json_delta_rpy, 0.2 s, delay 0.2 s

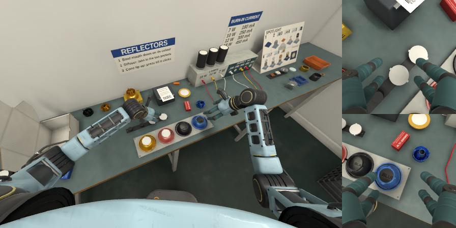R 541 -188 921, 34 40 -85, 76 -65 0, 74, tips 19 -45 131, 19 45 131, -19 45 131, -19 -45 131. L 529 139 862, 47 -17 -87, -32 -95 1, 56, tips 19 36 131, 19 -36 131, -19 -36 131, -19 36 131. Base. Camera 126 5 1457, 58 4 -82, 7 -100 0

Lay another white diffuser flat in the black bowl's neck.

{"left": {"position": {"x": 0.9, "y": -0.2, "z": -9.8}, "rotation": {"roll": 0.0, "pitch": -0.4, "yaw": 0.1}, "grip": 0.51}}
